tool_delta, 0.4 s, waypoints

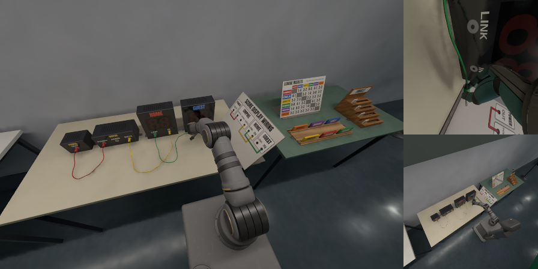R 55 705 655, 70 71 10, -14 0 99, 3, tips 12 29 104, 13 51 105, 5 38 53. Base. Head -14 49. Camera 758, 0 76 65, 100 0 0

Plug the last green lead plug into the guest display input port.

R489485493475495490497t501508498i501493498m500500500 B500500500 E501500
